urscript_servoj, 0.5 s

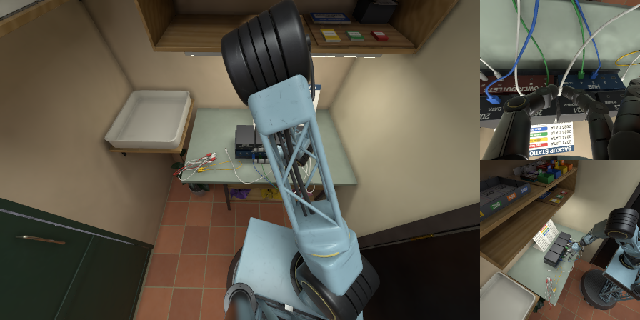R joints -54 40 -43 141 -47 -39 -32, 579 179 122, 47 26 -84, -32 94 11, 4, tips 0 -15 175, 30 124 158, 0 12 177, -30 126 156. Torso joints 599. Base. Camera 8 223 898, 53 16 -83, 28 -96 0
servoj([-0.9389, 0.6990, -0.7486, 2.4566, -0.8156, -0.6794, -0.5563])
rq_move(248)
set_thumb([0.000, -0.015, 0.175])
set_index([0.030, 0.124, 0.158])
set_middle([0.000, 0.012, 0.177])
set_ring([-0.030, 0.126, 0.156])
set_torso([0.599])
set_base([0.000, 0.000, 0.0000])

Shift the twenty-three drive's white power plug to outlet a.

servoj([-0.8659, 0.8967, -0.6662, 2.4896, -0.4773, -0.9049, -0.8334])
rq_move(255)
set_thumb([0.000, 0.014, 0.158])
set_index([0.030, 0.127, 0.155])
set_middle([0.000, -0.031, 0.149])
set_ring([-0.030, 0.126, 0.155])
set_base([0.000, 0.000, 0.0003])
